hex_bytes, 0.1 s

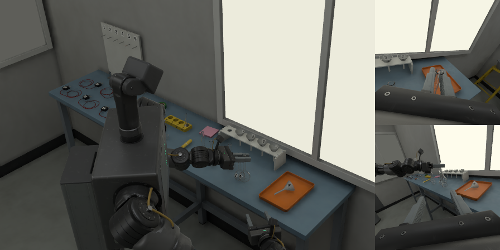R 173 1282 1337, -15 5 99, 99 0 15, 60. L 169 1250 1656, 96 22 19, 20 0 -98, 13. Camera 1444, -4 54 84, 100 7 0

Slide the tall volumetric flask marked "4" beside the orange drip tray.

8008008008008008007547B07E088C800800800EBF
